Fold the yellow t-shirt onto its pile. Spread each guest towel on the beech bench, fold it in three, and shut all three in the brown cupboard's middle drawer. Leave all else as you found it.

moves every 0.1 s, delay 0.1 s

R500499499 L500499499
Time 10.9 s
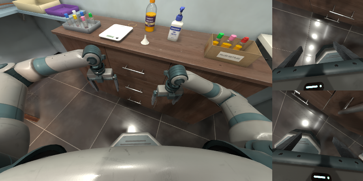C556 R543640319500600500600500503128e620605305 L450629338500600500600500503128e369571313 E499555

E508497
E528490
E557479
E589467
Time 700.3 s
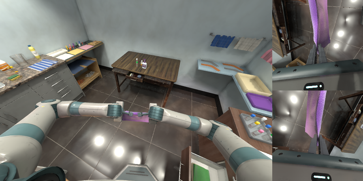C545 R527666347504586550506449586008e605625295 L471666351503586550494550414008e384604314 E504545

B506504480
B508505474
B510506468
B512507463
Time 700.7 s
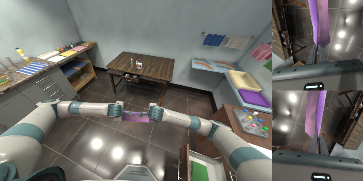C545 R527666347504586550506450586008e604625295 L471666351503586550494550414008e384604313 E504545

B513508458
B514509453
B516510447
B518510443
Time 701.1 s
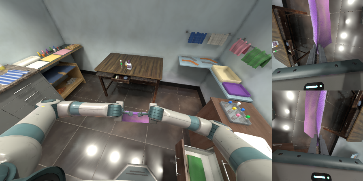C545 R527666347504586550506450586008e604625296 L471666351503586550494550414008e383604312 E504545

B519511439
B520512435
B521512431
B523513428
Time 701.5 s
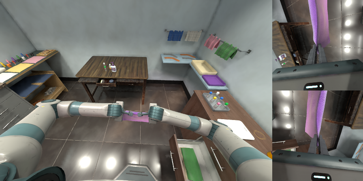C545 R527666347504586550506450586008e605625294 L471666351503586550494550414008e385604315 E504545

B524514424
B524514421
B525514419
B526514418
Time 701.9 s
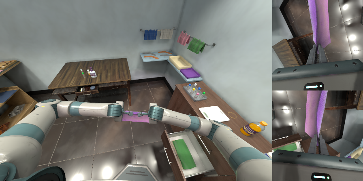C545 R527666347504586550506450586008e605625294 L472666351503586550494550414008e385604315 E504545

B527515416
B527515414
B527515413
B527515413
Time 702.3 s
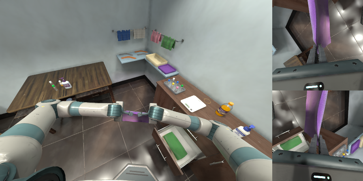C545 R527666347504586550506450586008e606625294 L472666351503586550494550414008e385604314 E504545

B527515413
B527515413
B527515414
B527515415
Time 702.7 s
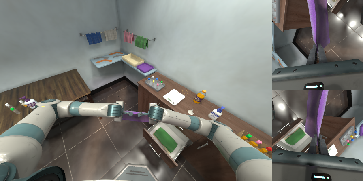C545 R527666347504586550506450586008e605625294 L471666351503586550494550414008e385604315 E504545

B526515416
B525514417
B525514420
B524514423
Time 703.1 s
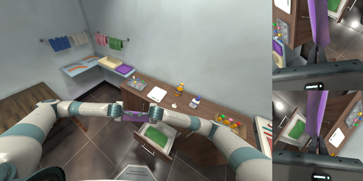C545 R527666347504586550506450586008e604625296 L472666350503586550494550414008e383604310 E504545

B523513426
B522512429
B521512432
B520512436
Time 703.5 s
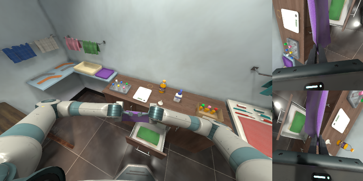C545 R527666347504586550506450586008e604625296 L471666350503586550494550414008e383604310 E504545

B519511440
B517510445
B515509449
B514509454
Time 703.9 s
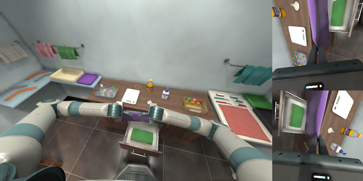C545 R527666346504586550506450586008e605625294 L471666350503586550494550414008e385604314 E504545

B513508459
B511507465
B509506470
B507505475
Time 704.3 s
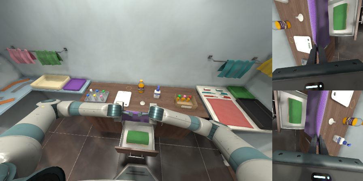C545 R527666346504586550506450586008e605625295 L471666350503586550494550414008e384604313 E504545

B506503481
B504502487
B502501493
hold
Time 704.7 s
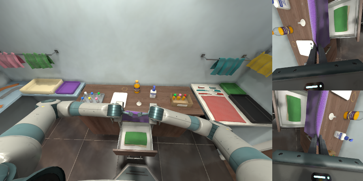C545 R527666346504586550506450586008e605625294 L471666350503586550494550414008e384604314 E504545

hold
hold
hold
hold
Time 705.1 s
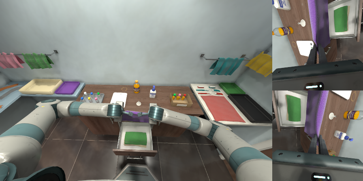C545 R527666347504586550506449586008e605625295 L471666351503586550494550414008e385604315 E504545

hold
E500501
E500513
E500536
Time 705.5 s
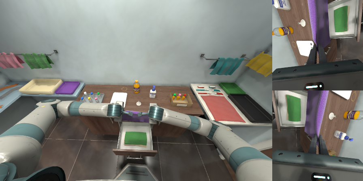C546 R527666347504586550506450586008e605625294 L471666351503586550494550414008e385604315 E504545

E500557
E500560
E500542
hold
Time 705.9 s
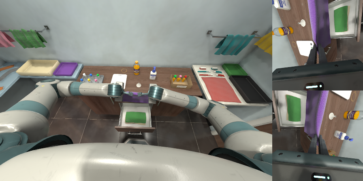C558 R527662350504586550506450586008e605620297 L471662353503586550494550414008e384600317 E504557

hold
hold
hold
hold
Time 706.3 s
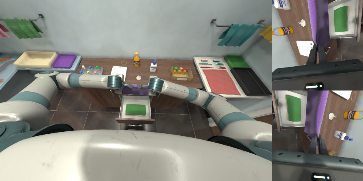C560 R527661350504586550506450586008e605620298 L471661354503586550494550414008e384599318 E504560

hold
hold
R500501499 L500501499
R500504499e500505500 L500504499e500505500
R500509499e500509500 L500508499e500509501
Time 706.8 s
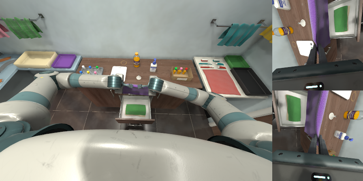C560 R527661350504586550506450586008e605620298 L471661354503586550494550414008e384599318 E504560

R500513499e500514501 L500513499e500514501
R500517499e500518501 L500517499e501518501
R500521499e500522501 L500521499e501522501
R501525499e500526500 L501525499e501526501
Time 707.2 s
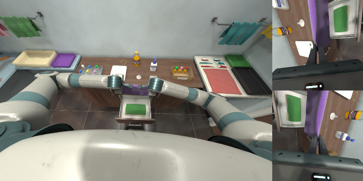C560 R527661350504586550506450586008e605620298 L471661354503586550494550414008e384599318 E504560

R501529499e500529499 L501529499e501529500
R501533499e500530498 L501533499e501531499
R500532499e500530498 L500532499e500530499
R500530499e500529499 L500530499e500529500
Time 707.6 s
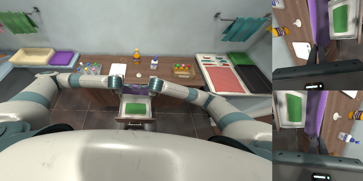C560 R527662350504586550506450586008e605620298 L471662354503586550494550414008e385599318 E504560

R500528499e500529500 L500528499e500528500
R500528499e500528500 L500528499e500528500
R500526499e500527501 L500526499e500527501
R500526499e500527501 L500527499e500527501
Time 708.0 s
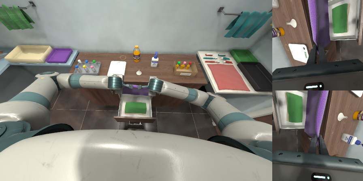C560 R527663350504586550506450586008e605621298 L471662354503586550494550414008e385601317 E504560

R500527499e500528500 L500527499e500528501
R500527499e500528500 L500527499e500528501
R500528499e500529500 L500528499e501529500
R500527499e500528500 L500527499e500528501
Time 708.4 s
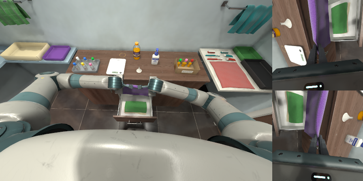C560 R527663350504586550506450586008e605620298 L471662354503586550494550414008e384600317 E504560

R501527499e500528500 L500527499e501528501
R501528499e500528500 L501528499e501528501
R501528499e500528500 L501528499e501528500
R500527499e500528500 L501527499e501528500
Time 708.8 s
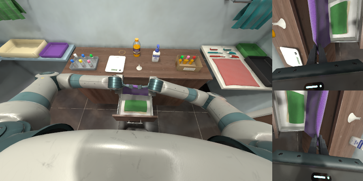C560 R527663350504586550506450586008e605621298 L471663354503586550494550414008e385601318 E504560

R500527499e500528500 L500526499e500527500
R500526499e500528500 L500526499e500527500
R500526499e500528500 L500526499e500527500
R500526499e500527500 L500526499e500527501
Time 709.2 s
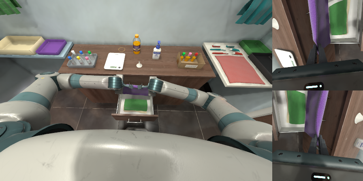C560 R527663350504586550506450586008e605620298 L471663354503586550494550414008e385600317 E504560

R500526499e500527501 L500526499e500527501
R500526499e500528501 L500526499e500527501
R500528499e500529500 L500528499e500528501
R500527499e500529500 L500528499e500528501
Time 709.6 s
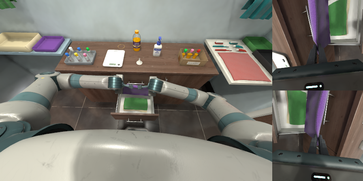C560 R527663350504586550506450586008e605620298 L471662354503586550494550414008e385600318 E504560

R500528499e500529500 L500528499e500529500
R500527499e500528500 L500527499e500528500
R500526500e500527501 L500526499e500527500
R500526500e500527500 L500526499e500527501
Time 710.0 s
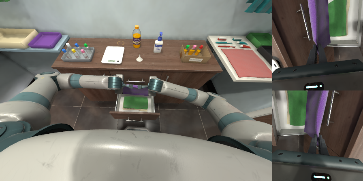C560 R527663350504586550506450586008e605620298 L471663354503586550494550414008e384600318 E504560

R501527499e500528500 L500527499e501528501
R501527499e500529500 L500527499e501528501
R501528499e500529500 L500528499e501529501
R500528499e500529500 L501528499e501529500
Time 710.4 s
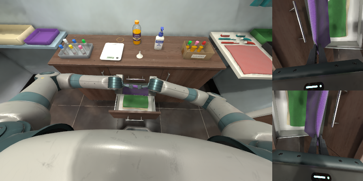C560 R527662350504586550506450586008e605621298 L471662354503586550494550414008e384601318 E504560

R500527499e500528500 L501527499e501528500
R500526499e500527500 L500526500e500527500
R500526499e500527500 L500526500e500527500
R500526500e500527500 L500526500e500527501
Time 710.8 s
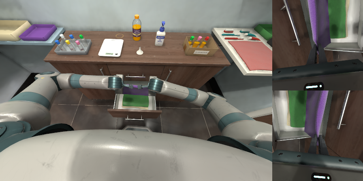C560 R527662350504586550506450586008e605621298 L471662354503586550494550414008e385601318 E504560

R500527500e500528500 L500526499e500527501
R500526500e500528501 L500525499e500527501
R500524499e500527502 L500523499e500526502
R500520499e500525503 L500520499e500524502
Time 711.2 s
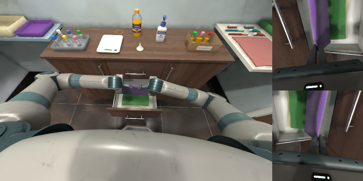C560 R527662351504586550506450586008e605620298 L471662354503586550494550414008e385600318 E504560

R500515499e500520502 L500516499e500519502
R500511499e500514501 L500511499e500514501
R500507499e500508500 L500507500
Re500504500
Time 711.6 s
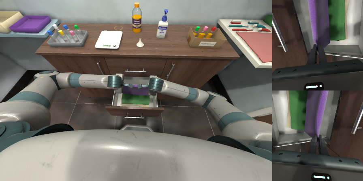C560 R527661350504586550506449586008e605619299 L471661354503586550494550414008e384599318 E504560

hold
L500500499
hold
hold
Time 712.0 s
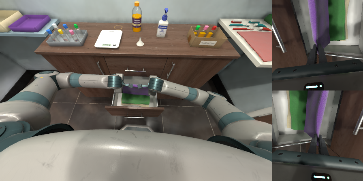C560 R527661350504586550506449586008e605619299 L471661354503586550494550414008e384599318 E504560

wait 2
R500499503501500500500 L500500502501500500500
R500500506503500500500 L499500505503500500500
R499500512505499500500 L498500509505499500500
R498501516507499500500 L497501512507499500500
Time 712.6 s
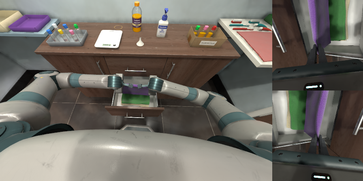C560 R527661352504586552506448585008e605619299 L471661355503586552494552415008e384599318 E504560

R497502519508499500500 L496502516508499500500
R497503522510498500500 L496504518510499499500
R497505522510498500500 L496505519510498499500
R498506522511498500500 L497506518511498499500
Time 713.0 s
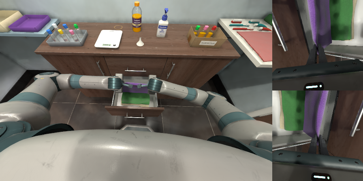C560 R526662357503582558505442582008e605619299 L470661360503582558495558418008e384600317 E504560

R499507521510498500500 L498506518510498500500
R500507521510498500500 L499507519510499500500
R500508521508499500500 L500509520508499500500
R501510521507499500500 L500511520507500500500
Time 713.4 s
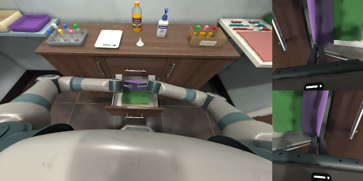C560 R525664364502575566503434575008e605620298 L469664366502575566497566425008e384603315 E504560

R501512520506500500500 L501512519506500500500
R501514519505500500500 L501513518505500500500e505505500
R500515514504500500500 L501515514504500500500e505505500
R500516509 L500516509
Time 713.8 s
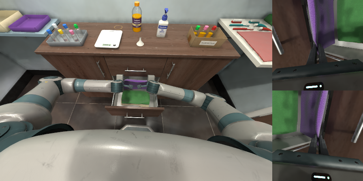C560 R525669371502570571502429570008e604622297 L469668373502570571498571430008e386605315 E504560

R500517501499500500500 L500517501499500500500
R500518494496500500500 L499518494496500500500
R500519488494500500500 L500519488494500500500
R500520485493500501500 L499520485492500500500
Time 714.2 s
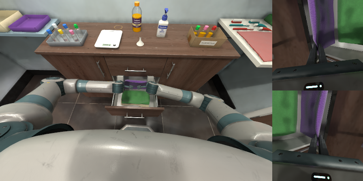C560 R525674372502571570502430571008e603623296 L469674373502571570498570429008e386607314 E504560

R499520483492500501500 L499520484492500500500
R500520483491500501500 L499520483491500500500
R500519482491500500500 L500519482491500500500
R500518482490500500500 L500518482490500500500
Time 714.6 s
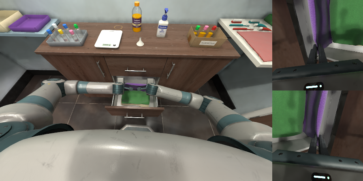C560 R525681367502577563503437577008e603624294 L469681368502577563498563423008e387609313 E504560

R499518481490500500500 L500518481490500500500
R499517481490500500500 L499517481490500501500
R499517481490500500500e499499502 L499517480490500501500e502499502
R500516481489500501500e499499502 L499517480489500501500
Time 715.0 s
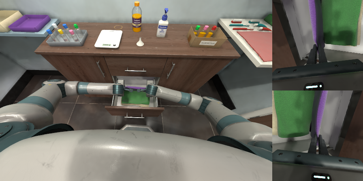C560 R525687361502584555503445583008e603625294 L469687363501584555498555416008e387609312 E504560

R500516480489500501500 L499516481489500500500
R500517480489500501500 L500516480489500500500
R500517480489500500500 L500516480489500500500
R499516480489500500500 L500516480489500500500
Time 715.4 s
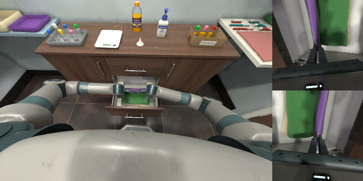C560 R525691356501589546503454589008e603625293 L469691358501589546497546411008e387609313 E504560

R499516480489500500500 L499517480489500501500
R499516480489500500500 L499516480489500501500
R499516480489500500500 L499516480489500500500
R499516480488500501500 L499516480489500500500
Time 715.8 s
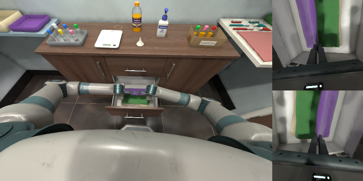C560 R525698349501594534503466594008e601626293 L469698351501594534497534406008e388610312 E504560

R499515479488499501500 L499515480488500500500
R499515479488500501500 L499515480488500501500
R499513480489500500500 L499513481489500501500
R499511482491500500500 L499511482491500500500
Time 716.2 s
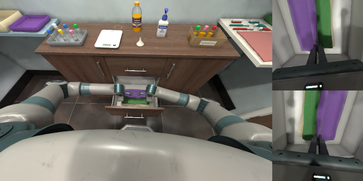C560 R524702344500597524503476597008e601627293 L468702345501597524497524403008e389611312 E504560

R500508486493500500500 L500508486493500500500
R500506489494500500500 L500506489494500500500
L500503493
R500502496
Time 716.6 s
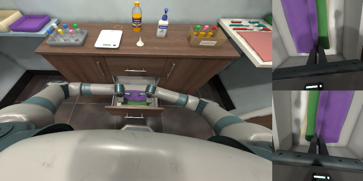C560 R524705339500599516503484599008e600628292 L468705341500599516497516401008e389612312 E504560

hold
hold
L500500499
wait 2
R501499497498500500508 L500499498498500500508
R501498495497500500530 L500498496497499500530
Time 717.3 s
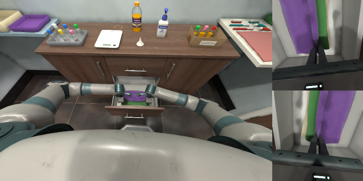C560 R524706339500599514503486599008e600628292 L468706340500599514497514401009e390612312 E504560

R501497492494500500500 L500497494494499500500
R500496489493499500510 L500496492492499500510
R499496486491500500500 L499496488491500500500
R499496484490500500500 L499495485490500500500
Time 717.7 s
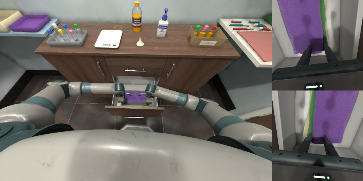C560 R524705336500600509503491600048e600628293 L468705338500600509498509400048e390611313 E504560

R500493487491500500500 L499493487492500501500
R500490492 L500489492494500501500
R500483496 L501483496
R500477499499500500503 L501477498499500500503
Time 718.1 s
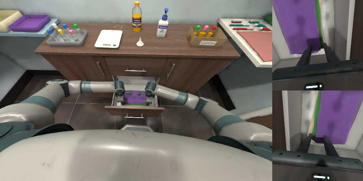C560 R524703332500600500502500600048e599627294 L468703334500600500498500400048e390609314 E504560

R500471500 L500472499e494486507
R500469501501500500500 L500469501501500500500
R500469502503500500500 L500469502503500500500
R500470502504500500500 L500470502504500500500
